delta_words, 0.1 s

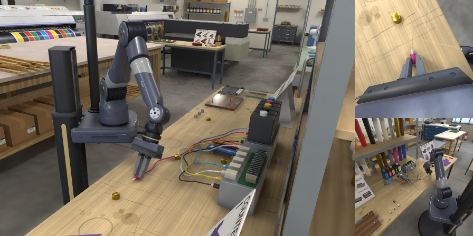R -115 565 879, -28 87 -41, -82 0 57, 13. Base. Camera 585, 1 37 93, 100 -4 0

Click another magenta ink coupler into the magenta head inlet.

R right 2 up 20 ccw 2 close 13 B500500500
